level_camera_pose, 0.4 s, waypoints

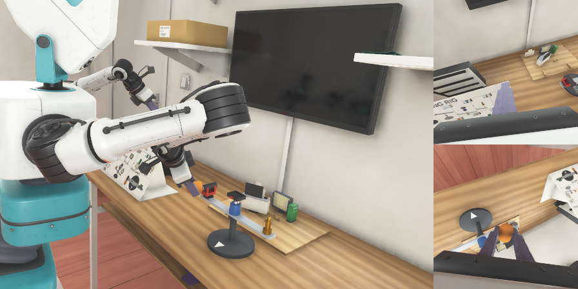R -37 404 958, 31 73 60, -36 -50 79, 36. L -191 270 1295, 55 74 38, 54 3 -84, 0. Base. Camera 600, 2 26 97, 100 -9 0
R491601489531573560464450579036 L452568574555574538554503416000 B500500500

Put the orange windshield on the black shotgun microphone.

R483609498518571568445450567026 L452567574
